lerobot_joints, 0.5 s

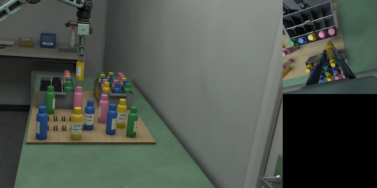R joints -21 48 27 59 -20 77 43, 550 355 244, 0 0 -100, -2 100 0, 27. Torso joints 407. Base. Camera 425 -1547 609, 24 93 -28, 97 -22 11
{"j1.pos": -21.2, "j2.pos": 47.9, "j3.pos": 26.7, "j4.pos": 58.8, "j5.pos": -19.9, "j6.pos": 77.1, "j7.pos": 43.3, "grip.pos": 20, "t1.pos": 406.7, "forward.pos": 0.0, "left.pos": 0.0, "turn_left.pos": 0.0}

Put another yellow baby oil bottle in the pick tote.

{"j1.pos": -23.4, "j2.pos": 36.8, "j3.pos": 28.1, "j4.pos": 67.6, "j5.pos": -16.6, "j6.pos": 79.2, "j7.pos": 48.5, "grip.pos": 0, "t1.pos": 406.7, "forward.pos": 0.1, "left.pos": 0.0, "turn_left.pos": 0.0}
